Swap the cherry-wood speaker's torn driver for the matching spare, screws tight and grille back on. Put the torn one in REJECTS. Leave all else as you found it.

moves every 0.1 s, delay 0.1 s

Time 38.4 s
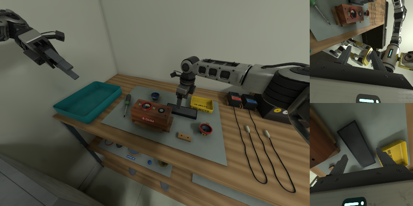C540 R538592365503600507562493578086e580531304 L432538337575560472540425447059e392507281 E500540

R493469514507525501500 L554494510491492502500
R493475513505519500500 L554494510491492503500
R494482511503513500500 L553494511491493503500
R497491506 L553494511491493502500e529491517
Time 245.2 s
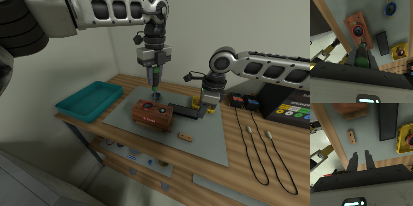C540 R547578327500600500536501593022e607526288 L499552346500600500590500544029e442501302 E500540

L501506500500561500500
L501506500500560500500
L500506500500560500500
L500506500500561500500
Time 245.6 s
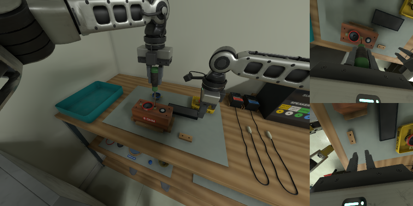C540 R547578327500600500536501593022e607526288 L499552346500600501595500468029e442504303 E500540

L500506500499561500500
L500506500499560500500
L500506499500560500500e498505502
L500506499500561500500
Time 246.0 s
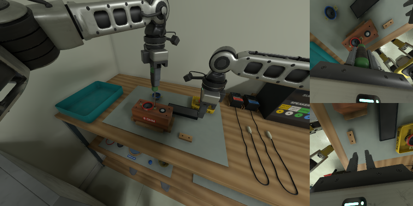C540 R547578327500600500536501593022e607526288 L499552346500600500523500403029e441507304 E500540

L500506500499561500500
L499506500499561500500
L499506500499561500500
L499506500499560500500
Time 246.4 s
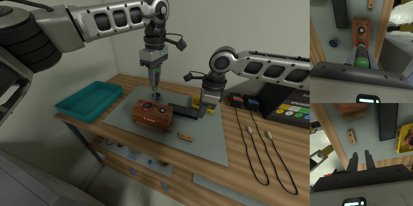C540 R547578327500600499536501593022e607526288 L499552345500600500438500421029e441509305 E500540

L499506500500560500500
L499506500500561500500
L499506500500561501500
L500506501499556501500
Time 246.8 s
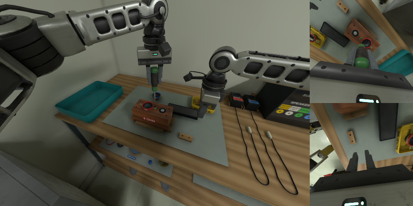C540 R547578327500600500536501593022e607526288 L499552345500600501400500499029e440512306 E500540

L500506501499535501500
L500506500499513500500
hold
L500506500499501500500
